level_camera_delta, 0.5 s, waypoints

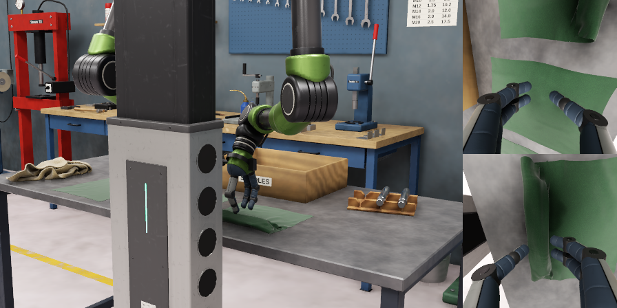R 29 406 1517, 2 100 2, 60 -3 80, 33, tips 0 -26 145, 12 25 146, -12 24 147. L -115 383 1690, 19 95 23, -57 30 -77, 28, tips 0 23 144, 12 -22 147, -12 -22 147. Base. Camera 458, 0 17 99, 100 0 0

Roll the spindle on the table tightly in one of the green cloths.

R494503502500500501499t500500500i500500500m500500500 L494498503502500500497t500499501i500501499m500501499 B500500500
